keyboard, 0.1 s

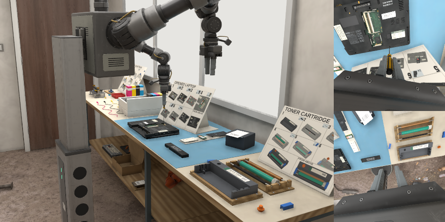R 195 216 1611, 0 100 0, 48 0 -88, 30. L -17 497 2244, 0 100 1, -4 -1 100, 14. Base. Camera 1457, 0 24 97, 100 0 0

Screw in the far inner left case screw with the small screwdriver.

L> d1 s1 e10 x14
